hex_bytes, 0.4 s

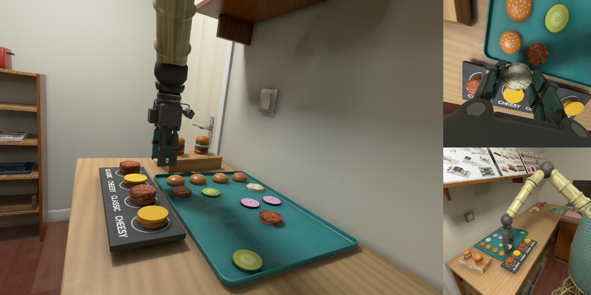R -136 183 641, 0 100 0, 48 0 -88, 52. Base. Camera 285, 3 21 98, 99 -14 0

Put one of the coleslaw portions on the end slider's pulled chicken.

5414FC78A800800800910800800800
